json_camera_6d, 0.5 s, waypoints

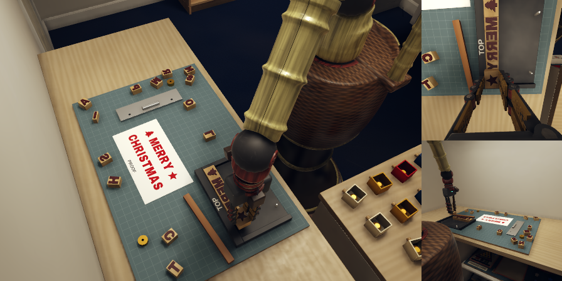R 76 182 862, -1 59 81, 88 -37 29, 33. Base. Camera 887, 0 -60 -80
{"arm": {"position": [0.076, 0.182, 0.862], "rotation": [-0.468, -0.715, 0.519, 0.883, -0.372, 0.285], "gripper": 0.033}, "base": [0.000, 0.000, 0.000]}

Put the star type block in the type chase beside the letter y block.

{"arm": {"position": [0.086, 0.191, 0.865], "rotation": [-0.466, -0.713, 0.524, 0.885, -0.371, 0.281], "gripper": 0.029}, "base": [0.001, 0.000, 0.000]}
